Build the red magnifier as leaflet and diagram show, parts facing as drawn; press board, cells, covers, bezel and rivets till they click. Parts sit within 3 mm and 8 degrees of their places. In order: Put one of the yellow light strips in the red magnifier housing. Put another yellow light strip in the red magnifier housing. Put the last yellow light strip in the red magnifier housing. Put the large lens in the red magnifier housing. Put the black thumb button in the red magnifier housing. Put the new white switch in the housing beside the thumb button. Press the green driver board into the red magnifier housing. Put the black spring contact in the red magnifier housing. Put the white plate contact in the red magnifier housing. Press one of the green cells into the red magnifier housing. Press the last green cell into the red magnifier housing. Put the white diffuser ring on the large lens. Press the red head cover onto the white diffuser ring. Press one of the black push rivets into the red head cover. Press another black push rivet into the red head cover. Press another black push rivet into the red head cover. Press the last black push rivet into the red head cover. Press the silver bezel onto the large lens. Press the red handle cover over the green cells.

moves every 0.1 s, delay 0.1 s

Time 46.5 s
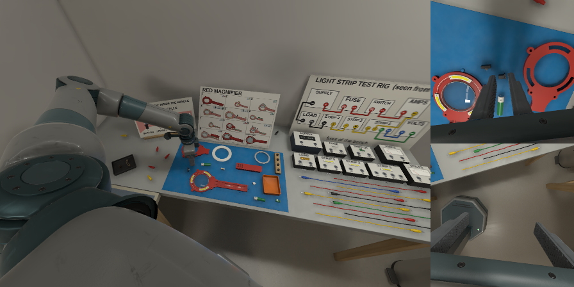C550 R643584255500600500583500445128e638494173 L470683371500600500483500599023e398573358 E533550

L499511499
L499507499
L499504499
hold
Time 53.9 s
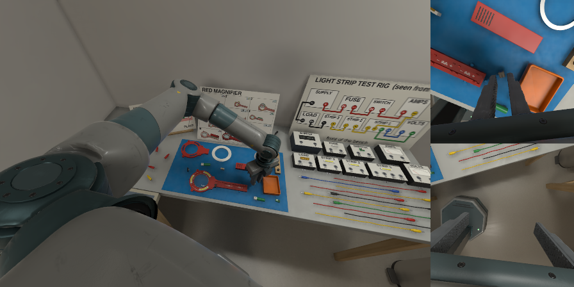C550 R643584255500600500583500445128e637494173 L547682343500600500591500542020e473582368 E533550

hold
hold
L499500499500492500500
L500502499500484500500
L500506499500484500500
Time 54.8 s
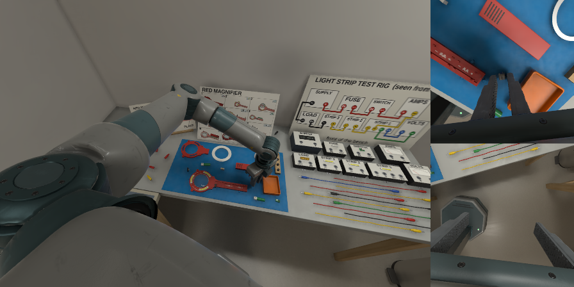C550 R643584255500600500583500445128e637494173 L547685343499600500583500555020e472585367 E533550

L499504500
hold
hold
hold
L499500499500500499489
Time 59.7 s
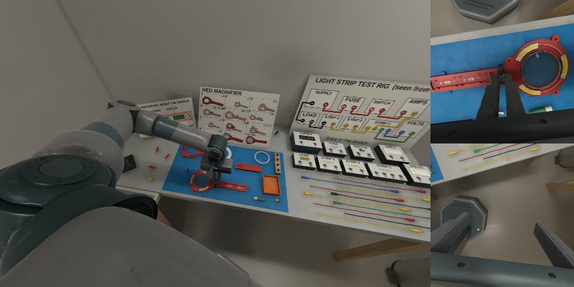C550 R643584255500600500583500445128e638494173 L501686346500600500402500519011e421596360 E533550

hold
hold
hold
hold
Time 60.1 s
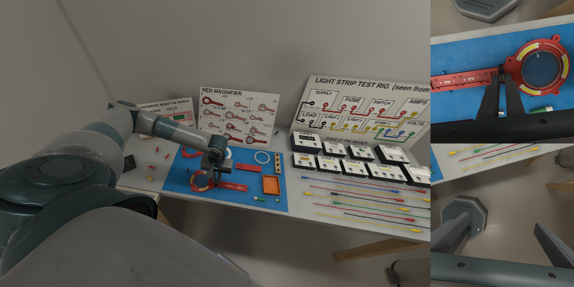C550 R643584255500600500583500445128e638494173 L502686346500600500402500519011e421596361 E533550

L498500498
L498496498
L498495498
hold
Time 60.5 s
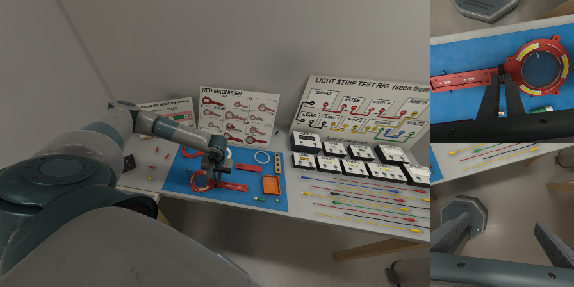C550 R643584255500600500583500445128e638494173 L502686346500600500402500519011e421596360 E533550

L499498499
L500500499
L500502499
L500504500
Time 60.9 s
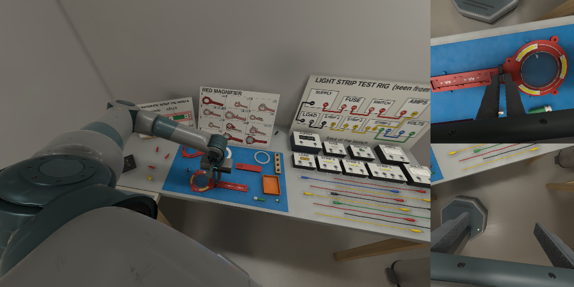C550 R643584255500600500583500445128e638494173 L501685345500600500402500518011e420595360 E533550

L499505500
L499505500
hold
hold
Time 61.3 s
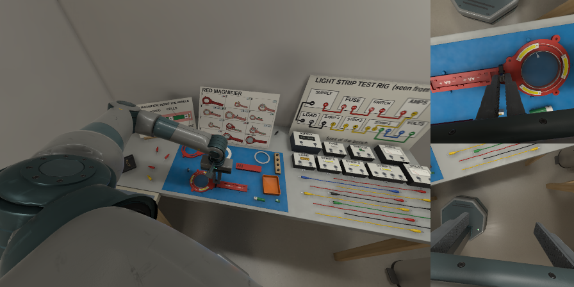C550 R643584255500600500583500445128e638494173 L502686346500600500402500519011e421596360 E533550

L498504498
L498504498
hold
hold
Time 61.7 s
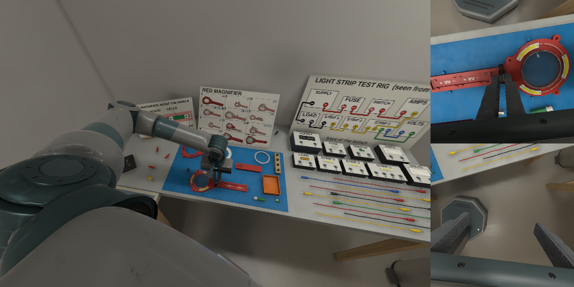C550 R643584255500600500583500445128e638494173 L502686346500600500402500518011e421596360 E533550

L498500498e502498502
L498497498
L498496498
L498496499
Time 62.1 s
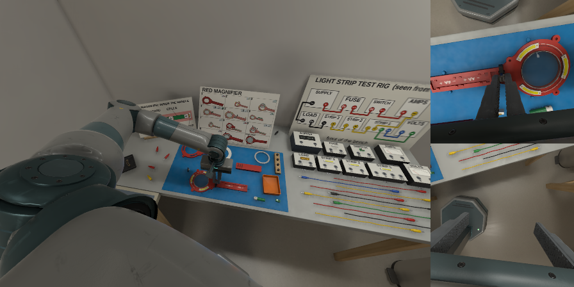C550 R643584255500600500583500445128e638494173 L501685346500600500402500519011e421595361 E533550

hold
L499500500
L499502500
L499504500
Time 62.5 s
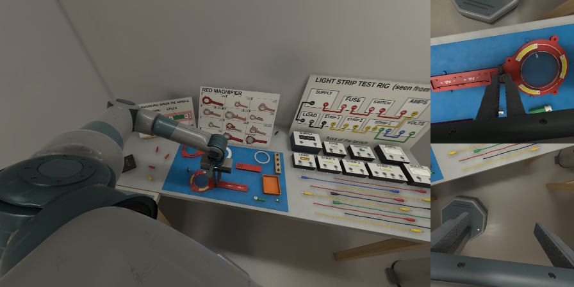C550 R643584255500600500583500445128e638494173 L501685346500600500402500518011e421595361 E533550

L499505499
L499505499
hold
hold
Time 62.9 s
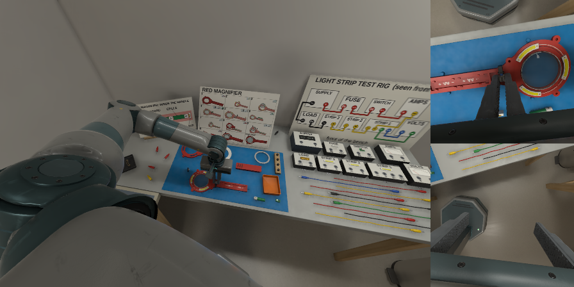C550 R643584255500600500583500445128e638494173 L501686345500600500402500519011e421595360 E533550

hold
hold
L499500500500500500510
L499500500500500500506
hold
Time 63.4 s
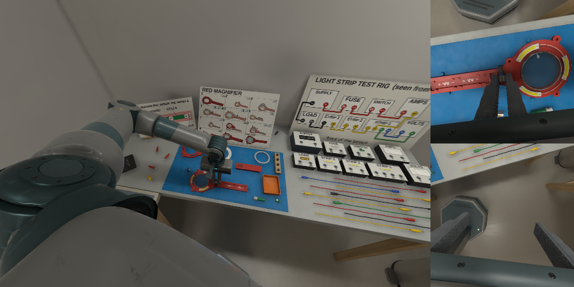C550 R643584255500600500583500445128e638494173 L501686346500600500402500519014e421596361 E533550

hold
L499497499
L499493499
L500489499
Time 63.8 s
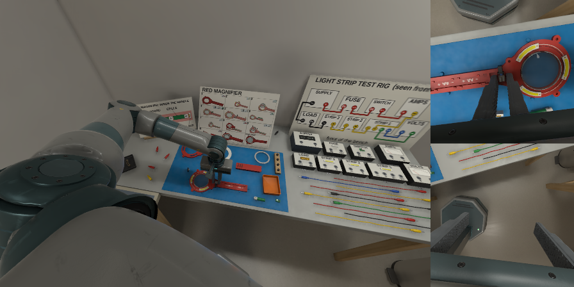C550 R643584255500600500583500445128e638494173 L501687346500600500402500519017e421596360 E533550

L503483498
L509479496500501500500
L525477491500502500500
L541479487500503500514e543502510
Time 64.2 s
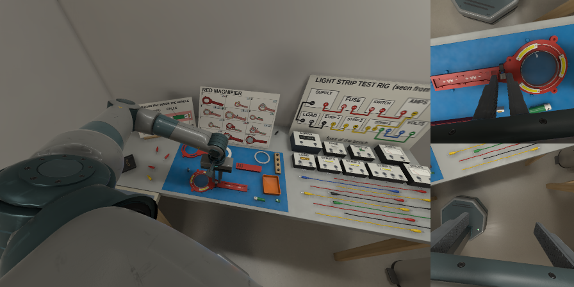C550 R643584255500600500583500445128e638494173 L502683345500600500402500518017e421594361 E533550

L557485482500504500500e561508510
L566491478500505500500e572511507
L571496476500505500500
L573497475500505500500
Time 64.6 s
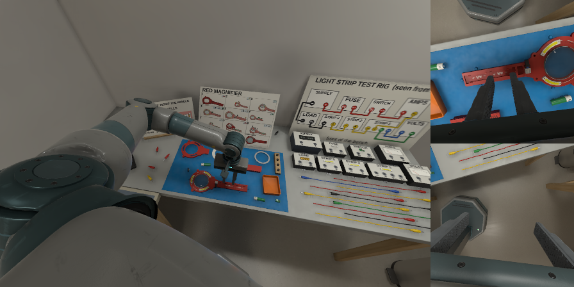C550 R643584255500600500583500445128e638494173 L518677340500600500403500523031e438596364 E533550

L573498475500505500500
L573498475500505500500
L573499476501505499500
L571500476501505499500e574503482
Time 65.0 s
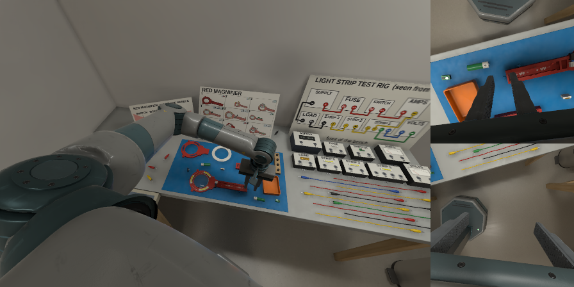C550 R643584255500600500583500445128e638494173 L542677332499600499404499528031e463601362 E533550

L565503478501505499500
L555507481500504499500
L539512487500503499500
L523516492
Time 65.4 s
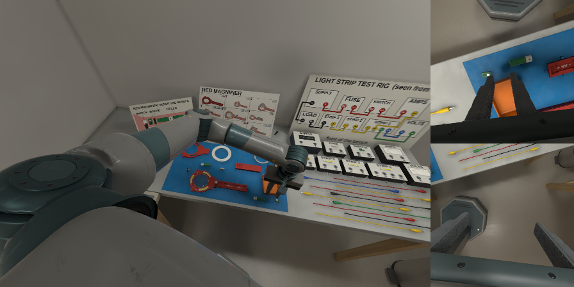C550 R643584255500600500583500445128e637494173 L564678325499600500406499534031e486602356 E533550

L510513496
hold
hold
hold
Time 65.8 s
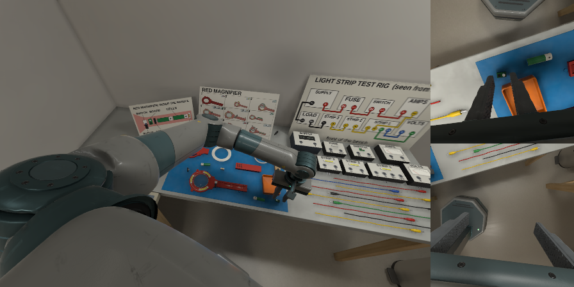C550 R643584255500600500583500445128e637494173 L570682323499600500406499535031e491604352 E533550

hold
L500505500500500500497
L500511500500499500500
L499514500
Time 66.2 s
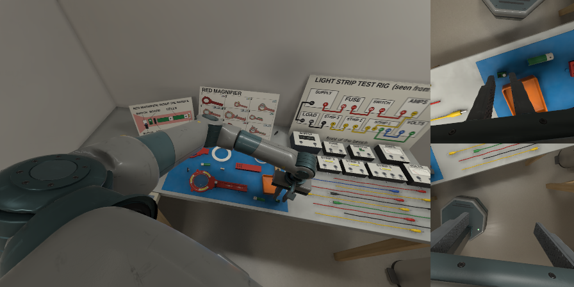C550 R643584255500600500583500445128e637494173 L571683323500600500406500535028e491604352 E533550

L499512499
L499508499
L499504499
hold
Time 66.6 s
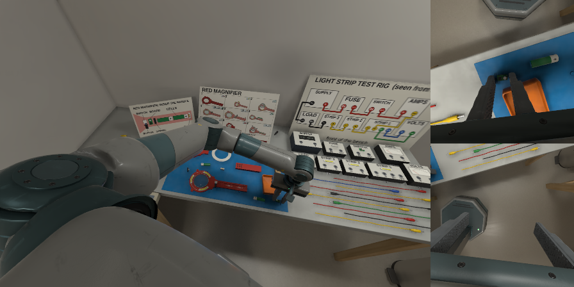C550 R643584255500600500583500445128e637494173 L571687323499600500406500534028e492606351 E533550

hold
hold
L498499500500500499486
hold
hold
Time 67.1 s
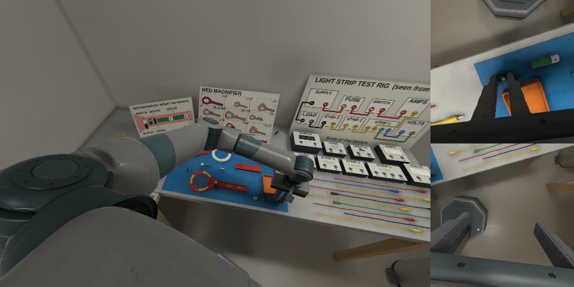C550 R643584255500600500583500445128e637494173 L571687323500600500406500534019e492606351 E533550

L499499500
L499499500500500500493
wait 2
L499494500
L498488500500501500500
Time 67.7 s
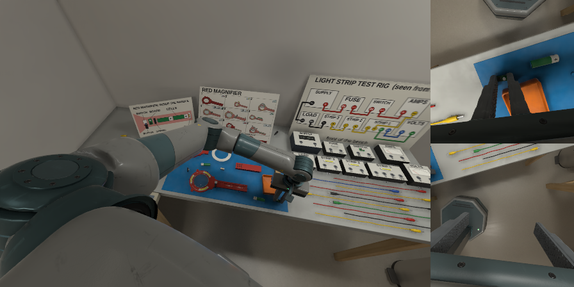C550 R643584255500600500583500445128e637494173 L571687323500600500406500534019e491606351 E533550

L494481501500505500500
L486476503500511500500
L468476509500522500500
L450479515500531500500
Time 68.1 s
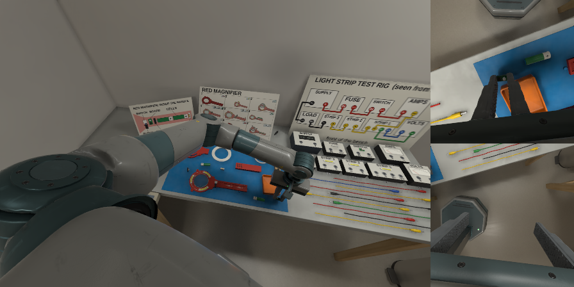C550 R643584255500600500583500445128e637494173 L569681324500600500409500541019e490604353 E533550

L433486520500539500500
L423493522499544501500
L418497523500546501500e429473526
L417499523500547501500
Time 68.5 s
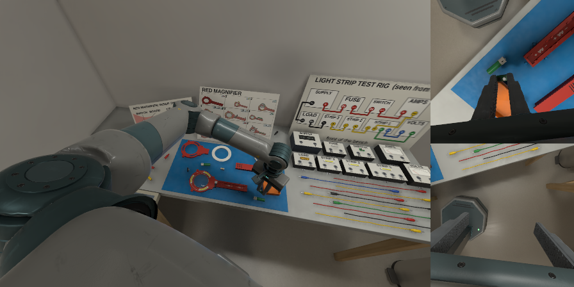C550 R643584255500600500583500445128e637494173 L551677329501600501430500571019e473597362 E533550

L417499524500547501500
L419500523499547501500
L425504521499544501500
L434508519499539501500e440479501
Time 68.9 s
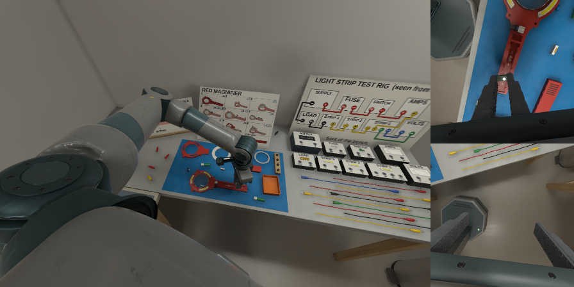C550 R643584255500600500583500445128e638494173 L525677337501600501476500597019e449588368 E533550

L451515513500530501500e459487499
L469518509500521500500
L485514504
L493508502500505500500
